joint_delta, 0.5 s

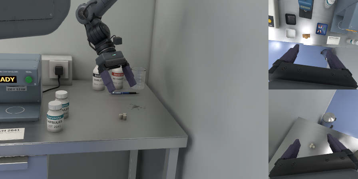R joints 14 100 -57 116 -83 6 112, 64 -520 137, -64 5 -77, 8 100 0, 94. L joints 102 22 -99 116 -71 7 -36, 390 16 266, 1 -17 -99, -65 -75 12, 94. Torso joints 581. Base. Camera -575 264 473, 57 -76 -33, -78 -62 7

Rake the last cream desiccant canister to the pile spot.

done
